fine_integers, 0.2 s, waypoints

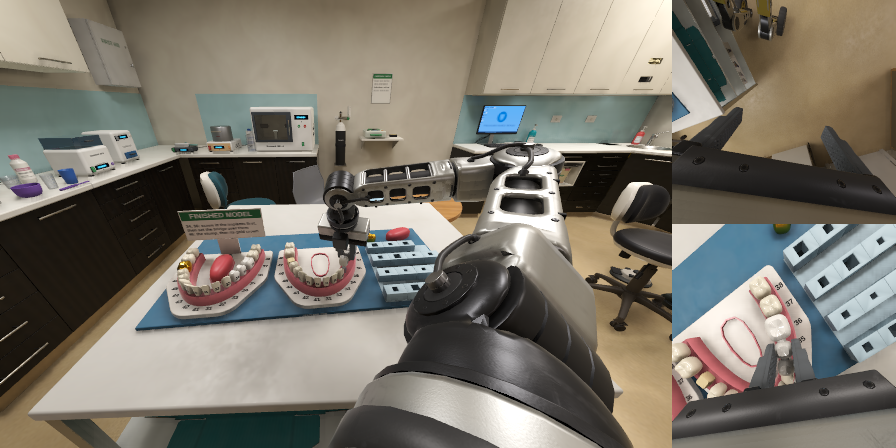R 318 -500 944, 9 -32 -94, -96 -27 0, 22. L 377 298 1241, 0 0 -100, 0 100 0, 110. Base. Head -58 28. Camera 88 -77 1287, 47 -75 -47, -85 -53 0
31827,-50002,94386,23161,-17610,4052,2168,37686,29819,124051,-19,31409,2,11000,0,0,0,-10143,4880

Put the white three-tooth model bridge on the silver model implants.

31806,-50011,92931,23158,-17615,4040,0,37692,29816,124047,-18,31410,4,11000,-19,0,0,-10129,4880
